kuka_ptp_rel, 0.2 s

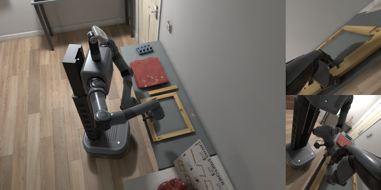R joints 81 94 -84 117 139 -69 -82, 436 -251 195, 0 0 -100, -32 95 1, 48, tips 16 15 123, 26 79 125, 6 79 125, -16 80 121. L joints 30 2 -77 93 -13 -104 99, 416 -127 20, 9 1 -100, -95 -30 -9, 30, tips 16 -24 123, 26 -71 124, 6 -71 124, -15 -70 121. Torso joints 662. Base. Camera 429 -1116 1575, -3 61 -79, 100 7 2

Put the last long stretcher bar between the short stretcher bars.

R: PTP_REL {A1 0.02, A2 0.06, A3 0.01, A4 0.08, A5 0.00, A6 0.02, A7 0.02}
R: GRIP(47.6)
L: PTP_REL {A1 0.20, A2 -0.36, A3 0.35, A4 -0.67, A5 0.10, A6 -0.01, A7 0.14}
L: GRIP(14.6)
